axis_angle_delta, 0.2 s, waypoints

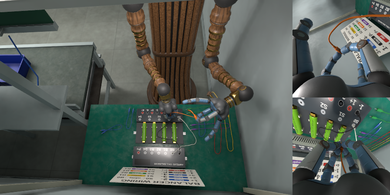R 540 -31 195, 30 17 -94, 32 91 27, 6, tips 0 -13 178, 15 0 179, 0 12 178, -11 0 178. L 663 97 509, 46 -86 -22, -46 -2 -89, 4, tips 0 11 162, 115 0 177, 0 -12 162, -115 0 177. Base. Camera 934 -63 1466, -39 -11 -92, -4 99 -10

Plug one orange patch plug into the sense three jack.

right position: -1.4 -14.1 -1.0; rotation: -0.26 0.50 -0.83 13.3; gripper: 0.0; thumb: 0.0 1.6 -1.0; index: -2.4 0.0 -1.6; middle: 0.0 -2.4 -1.6; ring: 2.4 0.0 -1.6
left position: 1.5 -10.9 -10.0; rotation: -0.08 0.68 -0.73 23.0; gripper: 0.0; thumb: 0.0 -1.2 -1.0; index: 0.0 0.0 0.0; middle: -0.1 1.7 -1.4; ring: 0.0 0.0 0.0
base: 0.0 0.0 0.0
